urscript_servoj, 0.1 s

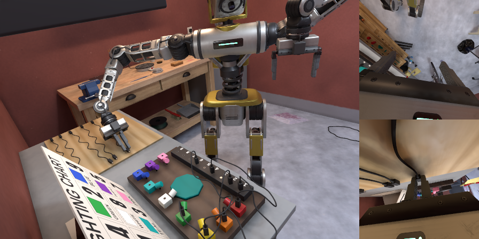R joints 52 91 -89 89 -28 43 81, 377 -431 27, 41 57 -71, -81 58 1, 11. L joints -12 127 34 140 -53 73 -120, 262 219 260, 0 0 -100, 0 100 0, 110. Torso joints 465. Base. Camera 1038 44 524, -84 -27 -47, -23 96 -15
servoj([0.8993, 1.5834, -1.5462, 1.5471, -0.4906, 0.7500, 1.4061]) # right
rq_move(230) # right
servoj([-0.2173, 2.2251, 0.5943, 2.4407, -0.9218, 1.2770, -2.1000]) # left
rq_move(0) # left
set_torso([0.465])
set_base([0.000, 0.000, 0.0000])

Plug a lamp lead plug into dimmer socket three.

servoj([0.9219, 1.6374, -1.5017, 1.6351, -0.5839, 0.7390, 1.4889]) # right
rq_move(255) # right
servoj([-0.2168, 2.2241, 0.5935, 2.4411, -0.9226, 1.2772, -2.1002]) # left
set_base([0.000, 0.000, 0.0003])
